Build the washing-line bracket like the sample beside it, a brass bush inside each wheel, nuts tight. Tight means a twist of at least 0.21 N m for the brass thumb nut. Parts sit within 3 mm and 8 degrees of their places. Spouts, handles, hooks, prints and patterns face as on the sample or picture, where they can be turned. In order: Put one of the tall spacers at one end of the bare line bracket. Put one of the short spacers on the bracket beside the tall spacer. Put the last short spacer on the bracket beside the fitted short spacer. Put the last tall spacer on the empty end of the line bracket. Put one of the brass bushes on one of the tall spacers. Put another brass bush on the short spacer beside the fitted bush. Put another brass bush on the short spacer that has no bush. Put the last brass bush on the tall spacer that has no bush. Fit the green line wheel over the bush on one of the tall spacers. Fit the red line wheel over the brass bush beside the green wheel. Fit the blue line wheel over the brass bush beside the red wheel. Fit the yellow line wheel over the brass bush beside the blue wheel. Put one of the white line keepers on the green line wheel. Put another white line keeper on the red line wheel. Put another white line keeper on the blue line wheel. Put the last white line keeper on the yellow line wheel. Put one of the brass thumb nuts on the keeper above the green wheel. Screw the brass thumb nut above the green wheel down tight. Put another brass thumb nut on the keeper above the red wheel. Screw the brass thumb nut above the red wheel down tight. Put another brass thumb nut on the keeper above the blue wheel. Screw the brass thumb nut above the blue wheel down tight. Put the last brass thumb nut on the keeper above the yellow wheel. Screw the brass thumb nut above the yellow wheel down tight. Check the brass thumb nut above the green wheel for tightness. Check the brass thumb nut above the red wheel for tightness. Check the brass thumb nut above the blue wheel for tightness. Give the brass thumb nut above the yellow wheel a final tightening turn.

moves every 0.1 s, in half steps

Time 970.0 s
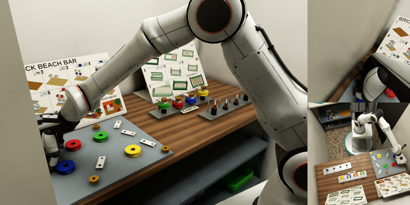C524 R415624402483595475421502562000t524550655i525582658m509561605r486557594l470556585e537506372

R503498499t501501499i501497498m500500499r500500498l500500499
Rt501504498i501495497m500500495r500500496l501500496
Rt501505497r500500496
Rt501506498i501494498m500500495r500500496l501501496
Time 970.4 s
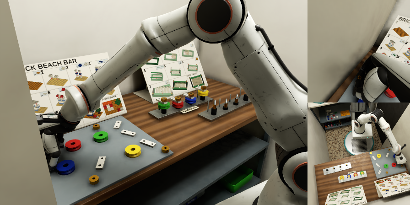C524 R415624402483595475421502562000t525550654i526581656m509562600r486557590l470556581e536506372

Rm500500496r500500496l501501496
Rm500500496r500500496
Rm500500496r500501496l500501497
Rm500500496r499501496l500501497
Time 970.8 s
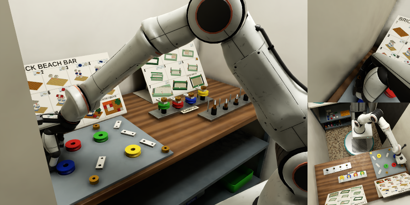C524 R415624402483595475421502562000t525551654i526580657m509562595r487557585l470557577e536506372

Rm500500496r499501496l500501497
Rm500500496r499501497l500501497
R503496499
R503494499m500502498r500502498l500501498
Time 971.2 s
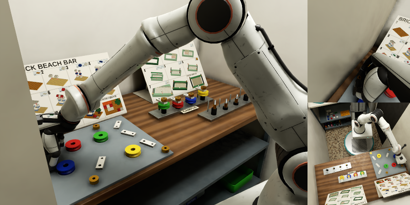C524 R415624402483595475421502562000t525551654i526580657m509562591r486558581l469559573e537506372

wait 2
R502498501m500501499r499502499
hold
R503492499
R503478499
